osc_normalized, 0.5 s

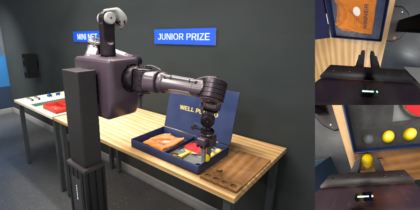R 360 -366 888, 0 0 -100, 100 0 0, 35. L 399 169 1057, 0 -7 -100, -100 -1 0, 16. Base. Camera -671 -1018 1500, 69 67 -27, 69 -72 -1

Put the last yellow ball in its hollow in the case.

[0.043, 0.277, -0.084, 0.000, 0.000, 0.000, 0.40, 0.001, 0.003, -0.001, 0.000, 0.000, 0.000, 0.71, 0.000, 0.000, 0.000]
